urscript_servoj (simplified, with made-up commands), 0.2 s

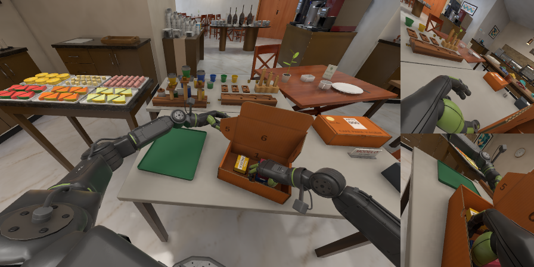R joints 49 40 -62 104 78 -46 -23, 459 -37 822, 9 25 -96, 32 91 27, 23, tips 16 29 124, 24 67 125, 7 67 126, -10 40 66, -21 39 60. L joints 49 44 -50 78 120 -32 17, 609 139 928, 0 -95 -31, -100 0 0, 51, tips 15 -14 125, 24 -80 125, 6 -80 125, -10 -40 66, -21 -39 60. Torso joints 364. Base. Head 25 42. Camera 97 34 1340, 67 31 -67, 42 -91 0
right: servoj([0.8519, 0.7068, -1.0764, 1.8166, 1.3678, -0.8038, -0.4058])
right: rq_move(193)
right: set_thumb([0.016, 0.029, 0.124])
right: set_index([0.024, 0.067, 0.125])
right: set_middle([0.007, 0.067, 0.126])
right: set_ring([-0.010, 0.040, 0.066])
right: set_little([-0.021, 0.039, 0.060])
left: servoj([0.8579, 0.7719, -0.8797, 1.3622, 2.0934, -0.5666, 0.2894])
left: rq_move(120)
left: set_thumb([0.015, -0.014, 0.125])
left: set_index([0.024, -0.080, 0.125])
left: set_middle([0.006, -0.080, 0.125])
left: set_ring([-0.010, -0.040, 0.066])
left: set_little([-0.021, -0.039, 0.060])
set_torso([0.364])
set_base([0.000, 0.000, 0.0000])
set_head([0.4347, 0.7338])

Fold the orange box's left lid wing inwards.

right: servoj([0.8370, 0.7029, -1.0822, 1.8032, 1.3690, -0.7897, -0.4242])
right: rq_move(181)
right: set_thumb([0.015, 0.024, 0.125])
right: set_little([-0.020, 0.039, 0.060])
left: servoj([0.7966, 0.8390, -0.8784, 1.4864, 2.0782, -0.5098, 0.3270])
left: rq_move(116)
left: set_thumb([0.015, -0.013, 0.125])
set_base([0.000, 0.000, 0.0001])
set_head([0.4321, 0.7342])
